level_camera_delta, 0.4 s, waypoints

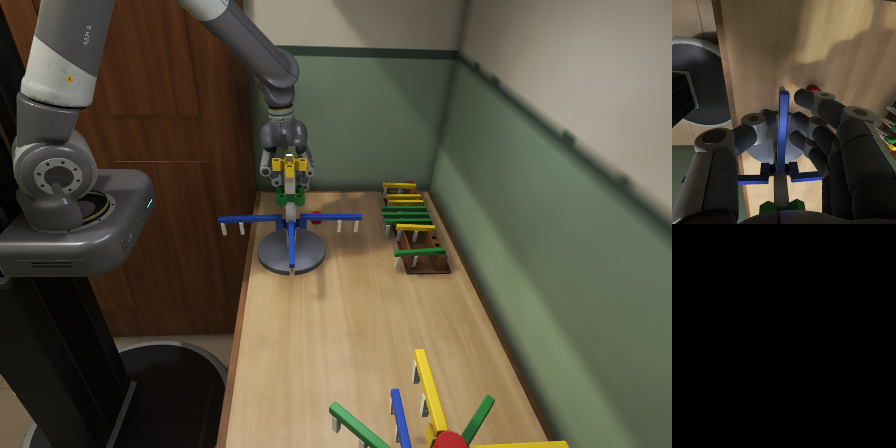R -96 543 936, 9 99 -4, 99 -9 10, 18, tips 0 -22 176, 30 20 179, 0 19 178, -30 19 178. Base. Camera 675, 2 58 81, 100 -4 0

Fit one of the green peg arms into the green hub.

R500485499500500500501t500500500i500501500m500500500r500500500 B500500500
